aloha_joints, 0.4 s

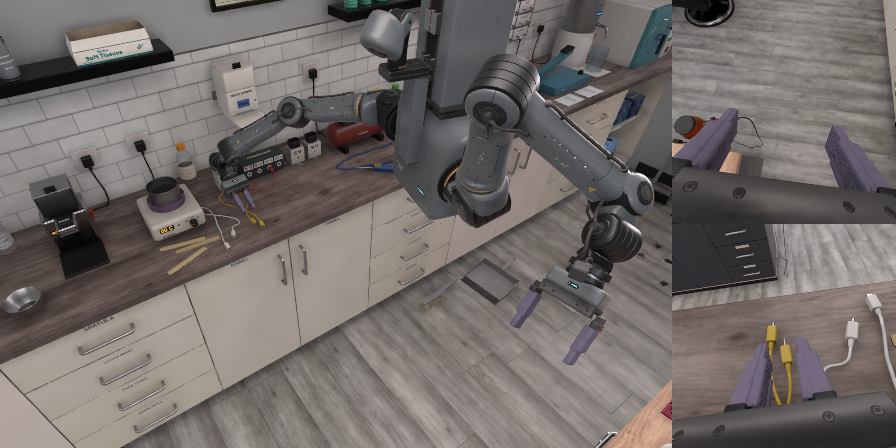R joints 83 39 -143 38 -21 93 -159, 525 -402 53, -27 77 -57, 94 33 0, 29. L joints 160 12 55 137 78 24 -67, 121 582 387, 62 27 -74, 26 -96 -14, 94. Torso joints 769. Base. Camera 601 893 1047, -23 -72 -65, -95 32 -2
[2.786, 0.204, 0.968, 2.394, 1.367, 0.419, -1.164, 1.00, 1.456, 0.685, -2.496, 0.657, -0.362, 1.618, -2.770, 0.30, 0.769, 0.000, 0.000, 0.000]

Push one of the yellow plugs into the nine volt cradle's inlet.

[2.787, 0.201, 0.967, 2.392, 1.369, 0.423, -1.159, 1.00, 1.434, 0.679, -2.492, 0.662, -0.291, 1.605, -2.721, 0.21, 0.768, 0.000, 0.000, 0.000]
